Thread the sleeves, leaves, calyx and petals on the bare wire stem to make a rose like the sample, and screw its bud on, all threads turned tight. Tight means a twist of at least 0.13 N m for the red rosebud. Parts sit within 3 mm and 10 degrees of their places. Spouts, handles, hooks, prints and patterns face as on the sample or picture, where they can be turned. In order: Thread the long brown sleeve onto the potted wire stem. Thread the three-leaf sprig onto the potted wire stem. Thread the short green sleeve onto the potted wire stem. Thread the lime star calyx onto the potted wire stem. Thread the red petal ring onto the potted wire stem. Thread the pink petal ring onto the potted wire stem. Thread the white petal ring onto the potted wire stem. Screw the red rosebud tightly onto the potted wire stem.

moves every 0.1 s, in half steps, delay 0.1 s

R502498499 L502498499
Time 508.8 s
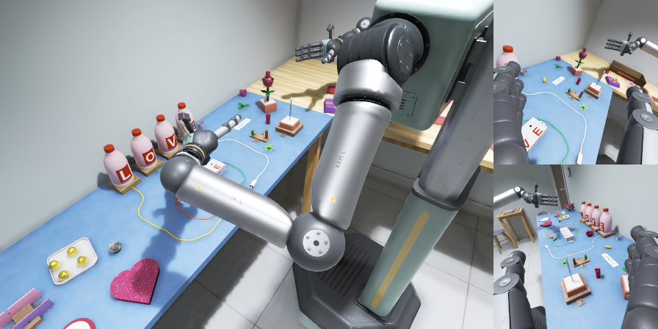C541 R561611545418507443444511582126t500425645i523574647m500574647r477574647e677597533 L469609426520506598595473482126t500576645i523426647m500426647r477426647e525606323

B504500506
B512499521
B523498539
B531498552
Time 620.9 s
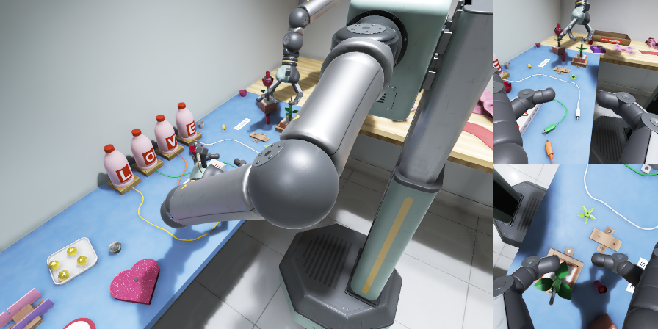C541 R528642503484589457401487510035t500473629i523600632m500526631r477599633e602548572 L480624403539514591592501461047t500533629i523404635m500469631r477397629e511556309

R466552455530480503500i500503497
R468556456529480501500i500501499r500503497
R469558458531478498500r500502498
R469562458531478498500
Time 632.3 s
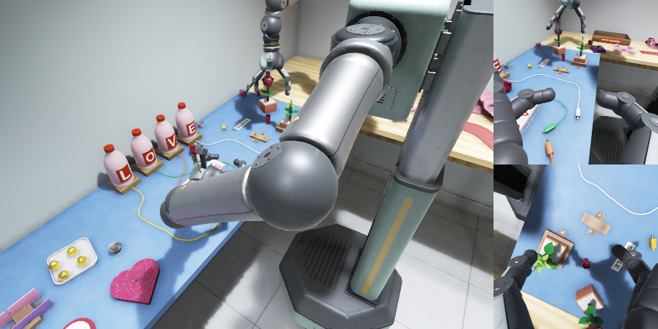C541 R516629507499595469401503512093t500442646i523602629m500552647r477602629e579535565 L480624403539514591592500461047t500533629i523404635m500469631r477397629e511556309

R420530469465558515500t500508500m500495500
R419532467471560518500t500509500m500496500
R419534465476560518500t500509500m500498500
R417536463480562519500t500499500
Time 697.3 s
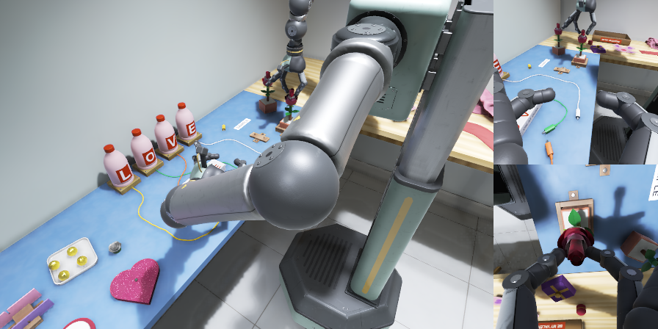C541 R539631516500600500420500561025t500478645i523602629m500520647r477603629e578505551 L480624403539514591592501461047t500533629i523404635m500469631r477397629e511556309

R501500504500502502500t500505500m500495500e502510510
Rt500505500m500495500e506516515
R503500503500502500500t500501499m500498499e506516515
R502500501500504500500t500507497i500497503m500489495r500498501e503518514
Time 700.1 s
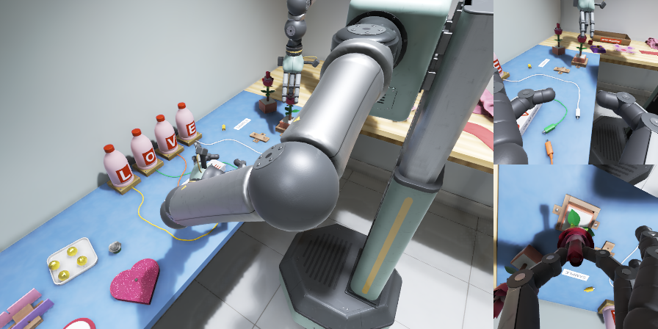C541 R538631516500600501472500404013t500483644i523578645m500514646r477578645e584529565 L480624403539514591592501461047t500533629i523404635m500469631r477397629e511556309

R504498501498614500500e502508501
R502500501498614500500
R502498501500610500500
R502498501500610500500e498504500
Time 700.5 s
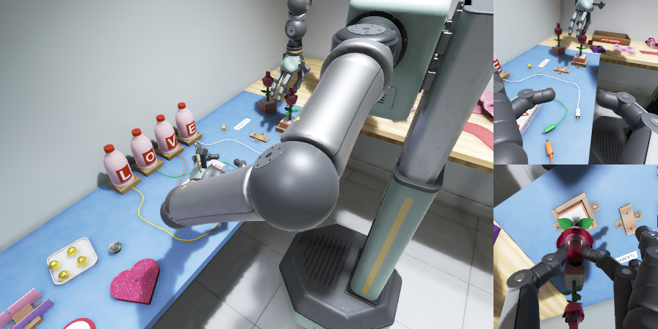C541 R539631516499600500409500457013t500483644i523578645m500514646r477578645e585530566 L480624403539514591592501461047t500533629i523404635m500469631r477397629e511556309

R502500501500592500500
R504498499500568500500
R504498499500538500500
hold
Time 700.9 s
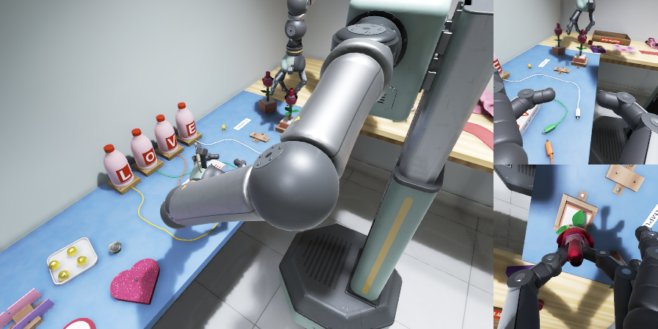C541 R539631516500600501403500523013t500483644i523578645m500514646r477578645e584532566 L480624403539514591592501461047t500533629i523404635m500469631r477397629e511556309

R502498501500502502500
hold
hold
Rt500513495m500481492
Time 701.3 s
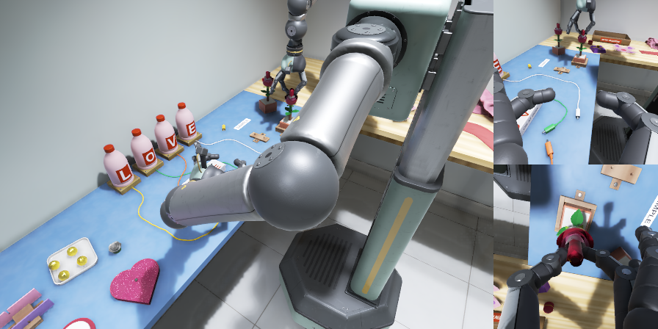C541 R539631516499600501404499530013t500483644i523578645m500514646r477578645e585532566 L480624403539514591592501461047t500533629i523404635m500469631r477397629e511556309

Rt500505498m500492497
R502498501500498500500t500499500m500500501
R502498501500494500500m500501500
R502500501500474500500t500499500
R502500501500448500500m500501499e497494497
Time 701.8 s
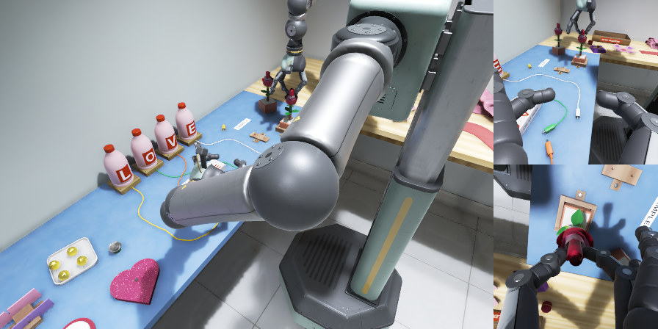C541 R539631516499600501404499527017t500481645i523578645m500516647r477578645e585532566 L480624403539514591592501461047t500533629i523404635m500469631r477397629e511556309

R502500500500420500500t500498500m500502500
R502498500500400500500t500497500m500503500
R504500501500390500500t500497500e497494495
R504500501500388500500t500498500i500509495m500503500r500509495
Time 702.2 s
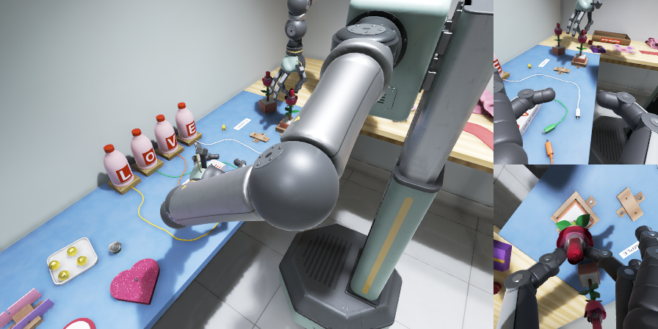C541 R538631516499600501407500463021t500479645i523578645m500518647r477578645e585531566 L480624403539514591592501461047t500533629i523404635m500469631r477397629e511556309

R502498501500388500500i500514492r500517491
R502498501500386500500i500517490r500515491e497490495
R502498501502386500500i500513491r500513492
R502500500502386500500i500511492r500510492
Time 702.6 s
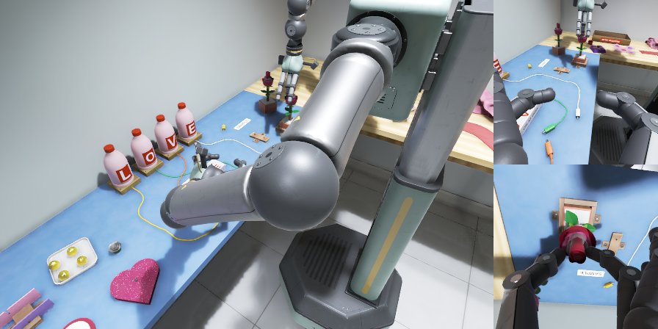C541 R539631517500600500466500406024t500478645i523592637m500520647r477593637e585529565 L480624403539514591592501461047t500533629i523404635m500469631r477397629e511556309

R502500500500386500500i500508494e497490497
R502500501500386500500r500504496
R504498501500386500500i500502498r500504496
R504498499500388500500r500504496e500490498
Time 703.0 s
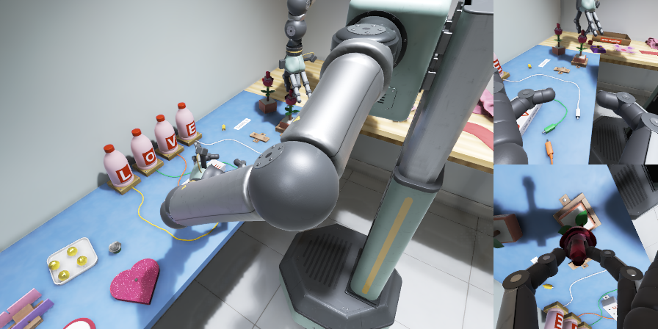C541 R538631516500600501549501413025t500478645i523602630m500520647r477598633e584527565 L480624403539514591592501461047t500533629i523404635m500469631r477397629e511556309

R502498500500388500500i500501499
R502500500500388500500i500504497
R502500500500386500500e497490497
R502500501500386502500i500502498r500504496
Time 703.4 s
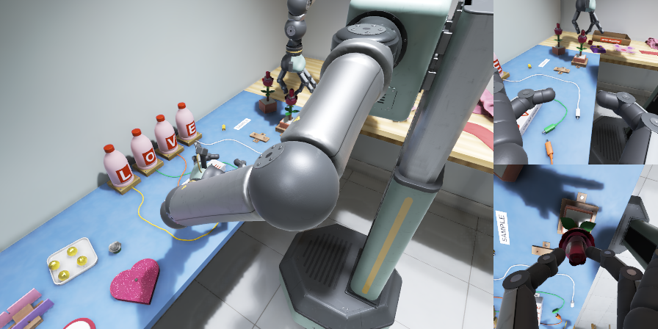C541 R539631516500600500598500478025t500478645i523601630m500520647r477598633e584526564 L480624403539514591592501461047t500533629i523404635m500469631r477397629e511556309

R502498501500386502500
R504498501500386500500e496488493
R504498499500384500500
R502498500500388500500r500504496
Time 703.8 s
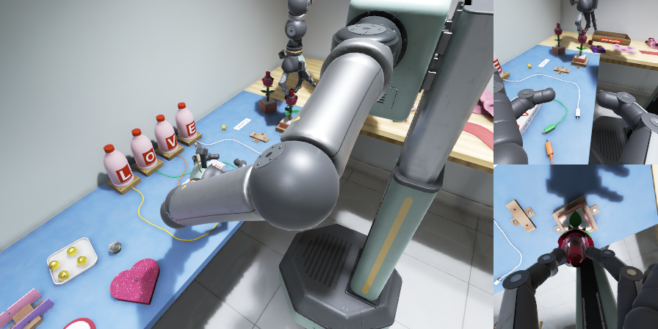C541 R539631516500600500581500559025t500478645i523603629m500520647r477598633e583523563 L480624403539514591592501461047t500533629i523404635m500469631r477397629e511556309

R502500501502388500500e495490495
R502500501500386502500
R502498500500386502500r500506494e500506502
R504498501500388500500
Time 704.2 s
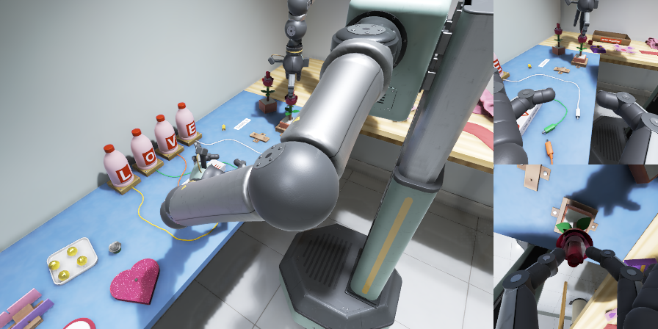C541 R538631516499600501509500600025t500478645i523603629m500520647r477598633e583521562 L480624403539514591592500461047t500533629i523404635m500469631r477397629e511556309

R504500501500388500500
R502500501500396500500r500504496
R502498500500426500500
R502498500500462500500
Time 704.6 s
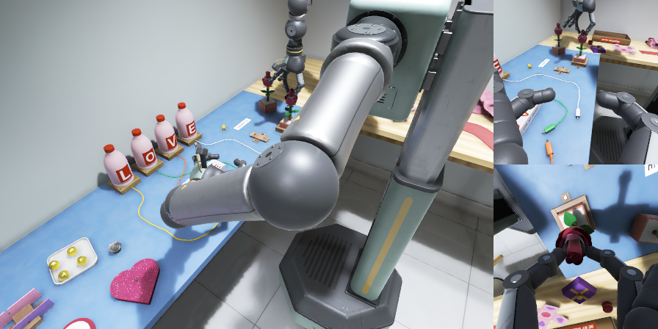C541 R539631516500600500436499577025t500478645i523603629m500520647r477599632e583522563 L480624403539514591592501461047t500533629i523404635m500469631r477397629e511556309

R502500500500478500500e497490495
R502502493500478500500e480450468
R502502493500478500500r500504496e463384425
R503496503e468392421
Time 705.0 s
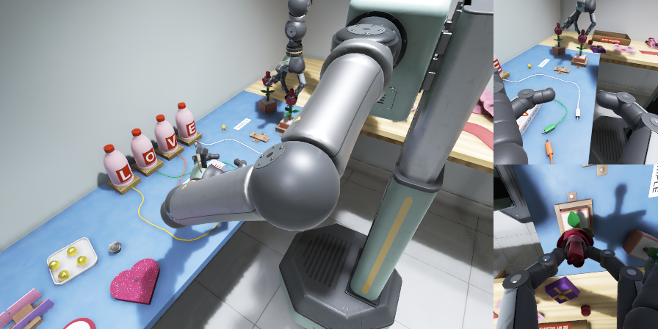C541 R538632515500600500422500563025t500478645i523603629m500520647r477598633e581517560 L480624403539514591592500461047t500533629i523404635m500469631r477397629e511557308

R504494507e490448459
hold
Rr500504496
hold
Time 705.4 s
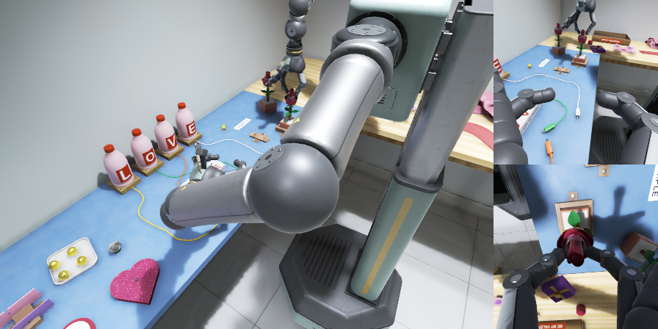C541 R539631516500600501421499561025t500478645i523603629m500520647r477598633e577503549 L480624403539514591592501461047t500533629i523404635m500469631r477397629e511556309

hold
hold
R503500497r500506494
R504500499500498500500
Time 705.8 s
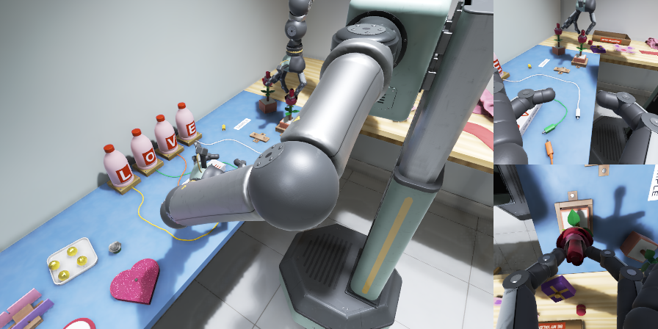C541 R539631516500600500421499561025t500478645i523603629m500520647r477598633e577503549 L480624403539514591592501461047t500533629i523404635m500469631r477397629e511556309

Rr500504496
Rr500504496
hold
Rt500502500m500497500r500504496
R502498501500502500500t500505500m500495500e502508508
Rm500495500e505514513
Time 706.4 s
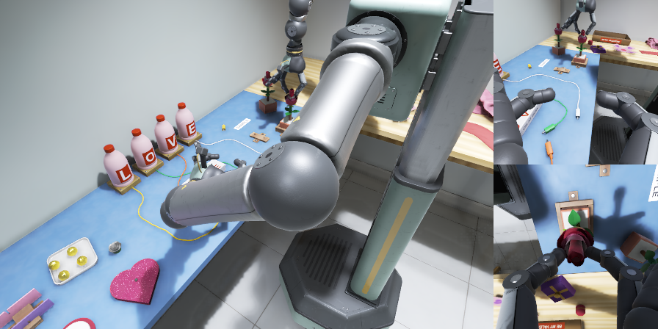C541 R539631516500600500420499560024t500478645i523603629m500520647r477598633e577503549 L480624403539514591592501461047t500533629i523404635m500469631r477397629e511556309

R503500503t500505500m500495500
R502500501500502502500t500505500m500499500e503514512
Rt500507498i500499501m500489496r500504497e504518516
R502500501500502500500t500517492i500495505m500474487r500501499
